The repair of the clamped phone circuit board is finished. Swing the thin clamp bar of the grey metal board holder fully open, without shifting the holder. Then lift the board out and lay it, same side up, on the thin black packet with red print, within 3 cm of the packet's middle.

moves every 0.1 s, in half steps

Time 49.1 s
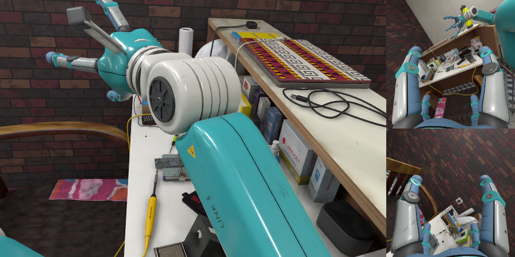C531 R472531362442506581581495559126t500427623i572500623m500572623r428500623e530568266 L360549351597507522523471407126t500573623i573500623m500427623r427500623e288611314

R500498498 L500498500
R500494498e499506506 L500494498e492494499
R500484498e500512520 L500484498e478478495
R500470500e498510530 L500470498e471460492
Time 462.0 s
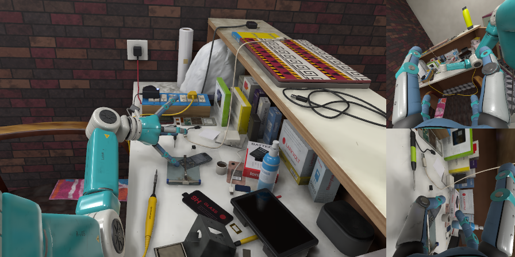C531 R500609434583531545555449434030t500478624i596500609m500522623r413500616e466607340 L360547351597507522523471407126t500573623i573500623m500427623r427500623e261589309

R498496498t500506500m500494500r490500492
R498488498t500506500m500494500r491500493
R498480498t500502499m500497499
R498476498500500502500t500509496i498500501m500487494r499500499
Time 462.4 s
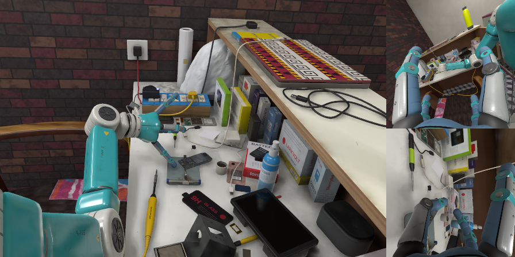C531 R499606434583532545555449434018t500484623i596500609m500516623r404500609e466607341 L360547352597507522523470407126t500573623i573500623m500427623r427500623e261590309

R502484496491498507500t500516491i495500504m500477487r503500502
R505494495480494512500t500501501i501500499m500499501r499500499
R505498495474490513500t500502500i501500500m500497499r500500499
R505502495474490513500t500493504i503500498m500510505r497500498
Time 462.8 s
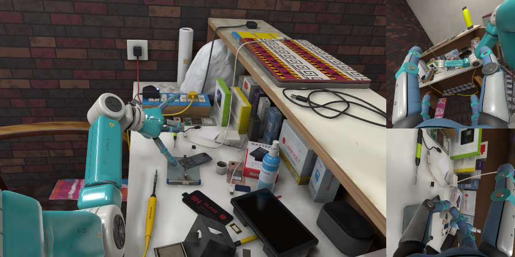C531 R500606433578545544563445445002t500491621i595500609m500507620r406500610e466606342 L360547352597507522523470407126t500573623i573500623m500427623r427500623e261589309

R505502495474490513500m500507503e513488512
R507502495474490513500
R507500495474492513500
R505502495474492513500
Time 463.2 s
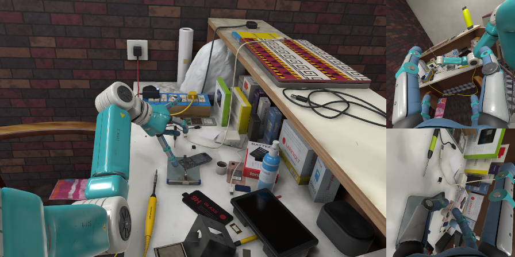C531 R501607433570561539572442461013t500486623i596500609m500513623r404500608e468603345 L360547352597507522523470407126t500573623i573500623m500427623r427500623e261590309

R505502495474490513500
R507504495474490515500
R509508495476494517500
R508512497477496521500
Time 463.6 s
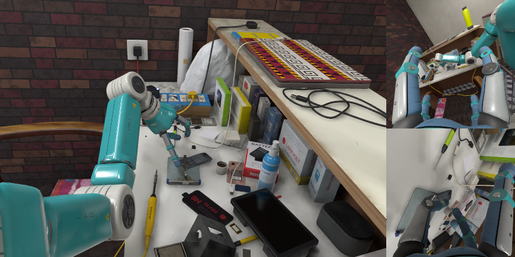C531 R502609432559575530580445477014t500486623i596500609m500514623r404500609e469599348 L360547352597507522523470407126t500573623i573500623m500427623r427500623e261590309

R508516497479498524500
R508516497479498524500
R508516497479496524500
R508516499481496526500
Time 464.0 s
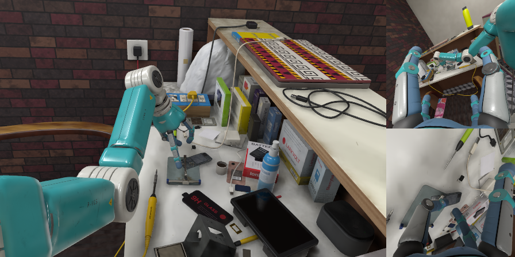C531 R503614431544588518590458487014t500486623i596500609m500514623r404500609e470592353 L360547352597507522523470407126t500573623i573500623m500427623r427500623e261590309

R508516499481496526500
R508516497479498524500
R506518497483500520500
R506518497488500517500
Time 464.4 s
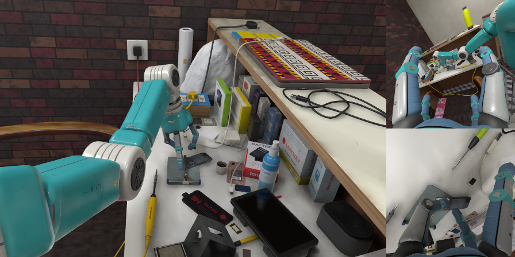C531 R504619431528596506596472493014t500486623i596500609m500514623r404500609e472583358 L360547352597507522523470407126t500573623i573500623m500427623r427500623e261590309

R506518497488500515500
R506516497488502513500
hold
R500500498500500502500
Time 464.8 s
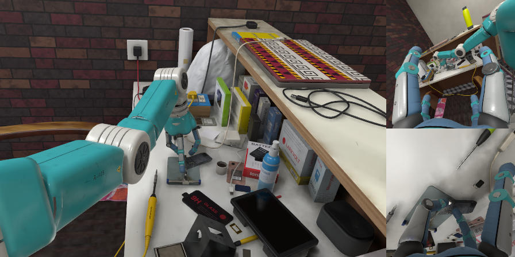C531 R505622430521598499598479494014t500486623i596500609m500514623r404500609e474576361 L360547352597507522523470407126t500573623i573500623m500427623r427500623e261590309

R500498498
hold
hold
R496500500
R494504499
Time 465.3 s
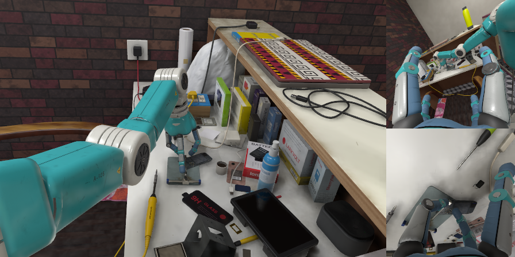C531 R505622430521598500598479494014t500486623i596500609m500514623r404500609e474577361 L360547352597507522523470407126t500573623i573500623m500427623r427500623e261590309

R494508497
R498508498
hold
hold
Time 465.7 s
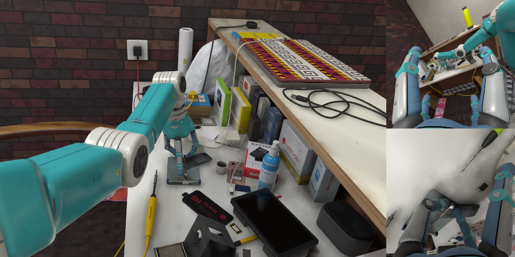C531 R504624430521598500598479494013t500487623i596500609m500514623r404500609e474577361 L360547352597507522523470407126t500573623i573500623m500427623r427500623e261590309

R502498498500502500500t500504500m500497500
R502500498t500505500m500496500
Rm500496500
R500502498t500504500m500495500
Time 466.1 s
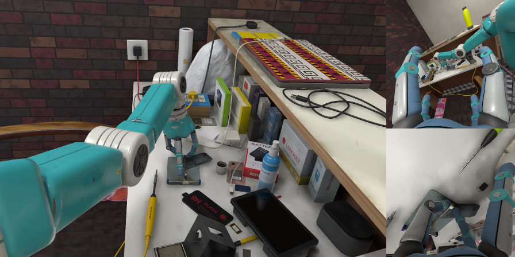C531 R504624430521598499598479493007t500491623i596500609m500511623r404500609e474577361 L360547352597507522523470407126t500573623i573500623m500427623r427500623e261590309

R500502498498500500500t500501500m500499500
Rt500510494i499500501m500484490r501500501
Rt500519486i496500503m500470476r504500503
Rt500525479i494500505m500463464r505500504
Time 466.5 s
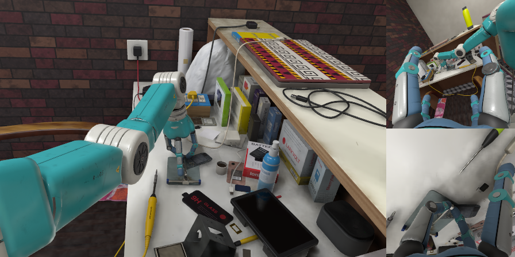C531 R504625430521598499598479494003t500493622i595500610m500510623r405500609e474576361 L360547352597507522523470407126t500573623i573500623m500427623r427500623e261590309

Rt500524480m500464466r505500504
Rt500521483i495500504m500466470r505500504
Rt500517488i495500504m500471477r505500504
Rt500520486i494500504m500468473r506500504
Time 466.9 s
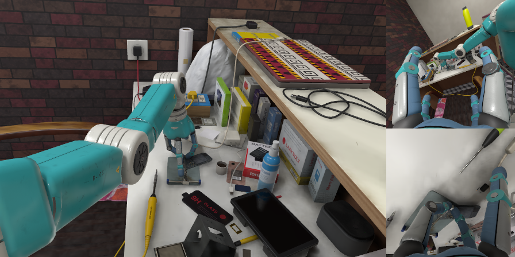C531 R504625430521598499598479494001t500494621i589500615m500509622r411500614e474576361 L360547352597507522523470407126t500573623i573500623m500427623r427500623e261590309

Rt500522483i494500504m500465469r506500504
Rt500523481i496500502m500464466r506500504
Rt500521484i496500502m500466470r506500503
Rt500517488i496500502m500471477r505500503
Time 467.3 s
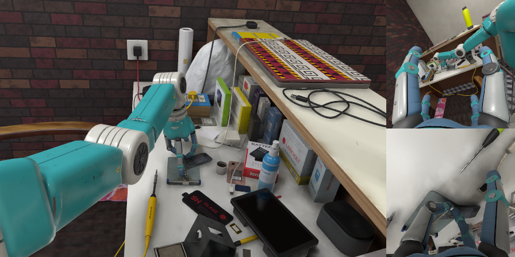C531 R504625430521598499598479494001t500494621i583500618m500509622r417500619e474576361 L360547352597507522523470407126t500573623i573500623m500427623r427500623e261590309

Rt500520486i495500503m500468473
Rt500522483i495500502m500465468r504500502
Rt500523482m500464466r502500501
Ri498500501
